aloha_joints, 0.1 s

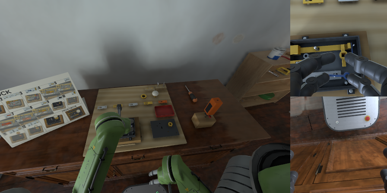R joints -37 -66 45 124 133 130 85, 180 -121 885, 0 0 -100, 9 100 0, 126, tips 18 -74 147, 18 74 147, -18 74 147, -18 -74 147. L joints -30 -65 96 94 29 -120 151, 409 64 1071, 50 -5 -86, -10 -100 0, 12, tips 18 16 145, 18 -12 144, -18 -22 147, -18 22 147. Torso joints 753. Base. Camera 109 -10 1600, 68 -8 -73, -12 -99 0
[-0.532, -1.131, 1.676, 1.638, 0.498, -2.088, 2.637, 0.10, 0.018, 0.016, 0.145, 0.018, -0.012, 0.144, -0.018, -0.022, 0.147, -0.018, 0.022, 0.147, -0.648, -1.151, 0.790, 2.167, 2.325, 2.269, 1.486, 1.00, 0.018, -0.074, 0.147, 0.018, 0.074, 0.147, -0.018, 0.074, 0.147, -0.018, -0.074, 0.147, 0.753, 0.000, 0.000, 0.000]

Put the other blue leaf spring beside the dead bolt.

[-0.607, -1.182, 1.658, 1.686, 0.436, -2.108, 2.782, 0.10, 0.018, 0.016, 0.144, 0.018, -0.012, 0.144, -0.018, -0.012, 0.144, -0.018, 0.012, 0.144, -0.649, -1.151, 0.790, 2.167, 2.324, 2.269, 1.487, 1.00, 0.018, -0.074, 0.147, 0.018, 0.074, 0.147, -0.018, 0.074, 0.147, -0.018, -0.074, 0.147, 0.753, 0.000, 0.000, 0.000]
